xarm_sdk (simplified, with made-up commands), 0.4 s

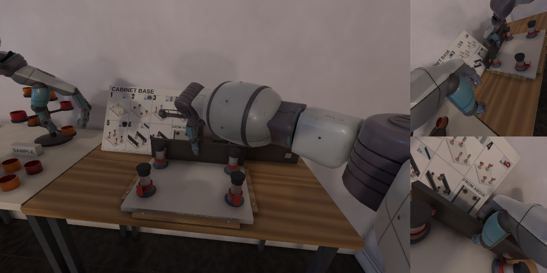R 878 142 80, 6 -9 -99, 96 27 3, 27, tips 22 34 153, 34 81 154, 9 82 154. L 608 455 215, 0 0 -100, -93 37 0, 52, tips 21 -22 153, 34 -94 155, 9 -94 155. Camera 282 -114 436, 85 32 -43, 38 -93 5
right.set_servo_cartesian([878.2, 142.3, 79.8, 178.4, 6.1, 105.7])
right.set_gripper_position(194)
right.move_thumb(21.8, 34.0, 153.5)
right.move_index(34.1, 81.4, 154.4)
right.move_middle(9.3, 81.8, 154.5)
left.set_servo_cartesian([608.0, 455.5, 215.3, 180.0, -0.1, -111.9])
left.set_gripper_position(373)
left.move_thumb(21.3, -21.6, 153.1)
left.move_index(33.9, -94.4, 154.8)
left.move_middle(9.0, -93.9, 154.8)

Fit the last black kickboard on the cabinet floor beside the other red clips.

right.set_servo_cartesian([877.9, 141.9, 119.2, 178.4, 6.1, 105.7])
right.set_gripper_position(191)
right.move_thumb(21.7, 34.5, 153.4)
right.move_index(34.6, 81.0, 154.4)
right.move_middle(9.3, 81.9, 154.5)
left.set_servo_cartesian([608.1, 455.4, 215.3, 180.0, -0.1, -111.9])
left.move_thumb(21.6, -22.2, 153.9)
